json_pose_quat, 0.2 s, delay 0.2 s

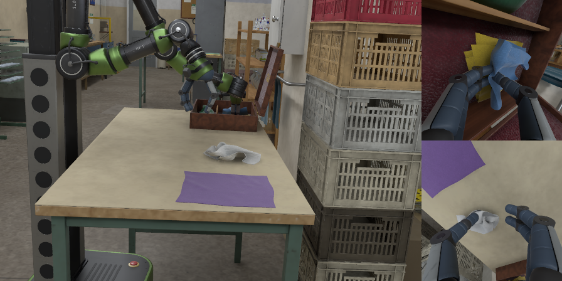R 440 -222 1033, 0 0 -100, -94 34 0, 46, tips 0 -32 146, 12 31 146, -12 31 147. L 547 481 895, -2 58 -81, -2 81 59, 0, tips 0 9 145, 12 -6 147, -12 -7 147. Base. Camera 581 -1637 1286, -7 97 -25, 100 8 5
{"right": {"position": [0.440, -0.222, 1.033], "rotation": [0.003, 0.573, -0.820, 0.001], "gripper": 0.046, "thumb": [0.000, -0.032, 0.146], "index": [0.012, 0.031, 0.146], "middle": [-0.012, 0.031, 0.147]}, "left": {"position": [0.547, 0.481, 0.895], "rotation": [0.005, 0.013, -0.951, -0.307], "gripper": 0.000, "thumb": [0.000, 0.009, 0.145], "index": [0.012, -0.006, 0.147], "middle": [-0.012, -0.007, 0.147]}, "base": [0.000, 0.000, 0.000]}

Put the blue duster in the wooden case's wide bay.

{"right": {"position": [0.441, -0.222, 1.033]}, "left": {"position": [0.547, 0.474, 0.898], "rotation": [0.005, 0.017, -0.940, -0.339], "gripper": 0.004, "thumb": [0.000, 0.015, 0.146], "index": [0.012, -0.013, 0.147], "middle": [-0.012, -0.014, 0.147]}}
